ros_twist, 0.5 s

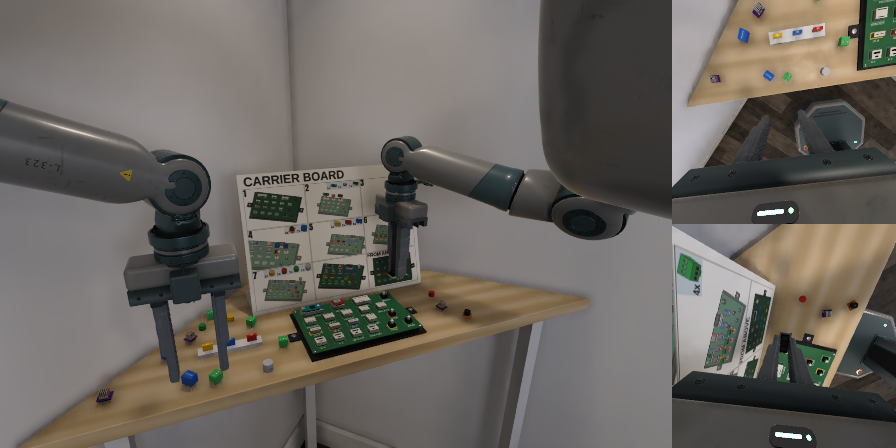R 643 -113 77, -1 -1 -100, -99 -11 1, 15. L 439 316 96, 0 0 -100, 0 -100 0, 53. Base. Camera -30 287 449, 89 -33 -32, -35 -94 0

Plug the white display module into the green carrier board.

right_twist: {linear: {x: -0.009, y: 0.131, z: -0.038}, angular: {x: 0.00, y: 0.00, z: -0.14}}
right_gripper: {position: 0.000}
left_twist: {linear: {x: 0.000, y: 0.000, z: 0.000}, angular: {x: 0.00, y: 0.00, z: 0.00}}
left_gripper: {position: 0.053}
cmd_vel: {linear: {x: 0.000, y: 0.000}, angular: {z: 0.000}}
